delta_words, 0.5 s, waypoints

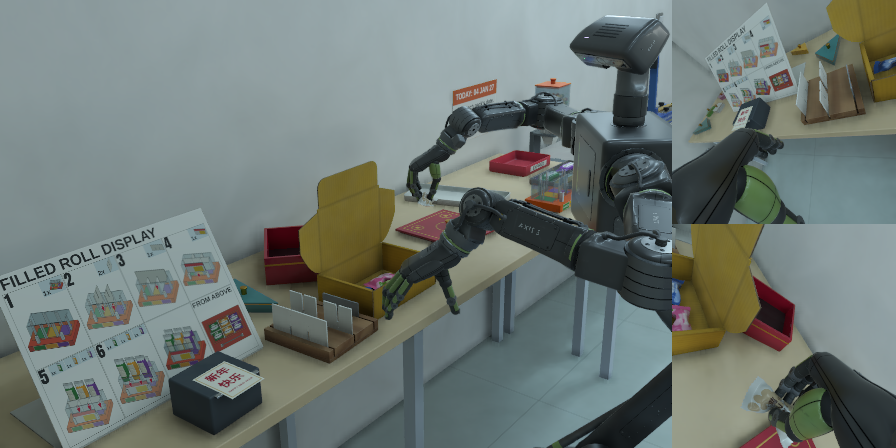R 207 588 1832, -1 100 0, -99 -1 13, 11, tips 17 33 125, 21 59 125, 4 59 126, -12 59 122, -27 61 110. L 128 592 1177, 0 100 1, 99 0 -12, 96, tips 15 12 123, 21 -106 124, 4 -106 125, -13 -107 122, -28 -104 102. Base. Camera 740, -2 34 94, 100 5 0

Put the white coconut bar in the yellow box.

R right 0 close 2t501502499i500499500m500500500r500500500l500501500 L right 0 B502518487
